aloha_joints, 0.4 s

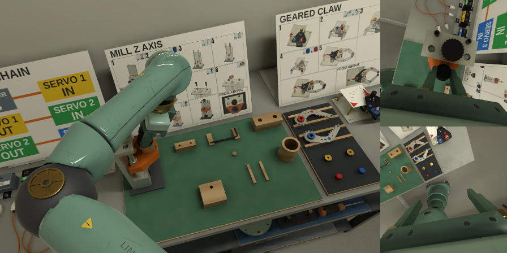R joints 140 42 -103 101 -99 124 -164, 423 -198 426, 0 0 -100, 0 -100 0, 110. L joints 106 58 -106 90 119 -123 -4, 496 451 198, -9 41 -91, 98 21 0, 31. Torso joints 326. Base. Camera 137 304 737, 58 5 -82, -2 -100 -7
[1.852, 1.006, -1.845, 1.577, 2.081, -2.145, -0.067, 0.28, 2.440, 0.724, -1.796, 1.767, -1.733, 2.162, -2.866, 1.00, 0.326, 0.000, 0.000, 0.000]

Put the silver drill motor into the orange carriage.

[1.773, 1.002, -1.835, 1.571, 1.994, -2.060, -0.093, 0.00, 2.440, 0.725, -1.796, 1.768, -1.733, 2.162, -2.865, 1.00, 0.326, 0.000, 0.000, 0.000]
